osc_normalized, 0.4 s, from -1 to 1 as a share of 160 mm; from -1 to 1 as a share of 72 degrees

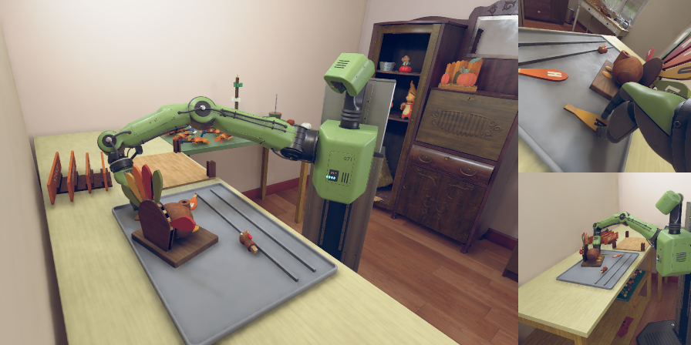R 453 -525 25, -3 1 -100, 31 95 0, 8, tips 16 31 124, 16 64 125, 6 45 65, -10 42 58. Base. Camera 1066 76 495, -87 -33 -37, -38 92 6

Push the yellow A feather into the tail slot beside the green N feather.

[0.000, -0.003, 0.060, 0.006, 0.006, 0.000, 1.00, 0.000, 0.013, -0.006, -0.003, -0.013, -0.006, 0.000, -0.001, -0.008, 0.000, 0.005, -0.006, 0.000, 0.000, 0.000]
